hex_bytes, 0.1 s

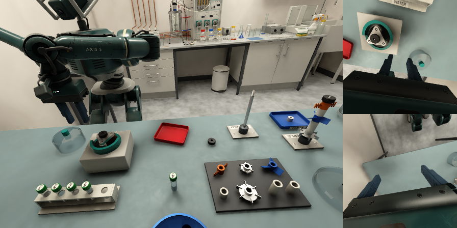R -812 119 551, 0 100 0, 100 0 2, 110. L -312 268 386, 0 100 0, -100 0 -1, 38. Base. Camera 1203, -4 57 82, 100 7 0

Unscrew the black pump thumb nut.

80080080080080080000083170B7FF8007FA950A80800800800
